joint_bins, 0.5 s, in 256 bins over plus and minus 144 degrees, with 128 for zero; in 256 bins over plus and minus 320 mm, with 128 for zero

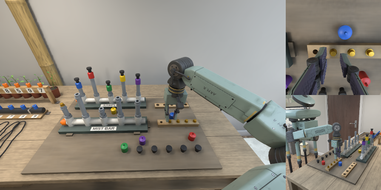R joints 75 103 -74 110 -73 100 -143, 649 -134 76, 0 0 -100, 2 -100 0, 26. Torso joints 603. Base. Head 0 35. Camera 244 0 489, 82 0 -58, 0 -100 0

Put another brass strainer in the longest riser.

128 127 127 129 127 127 128 56 128 128 128 128 128 128
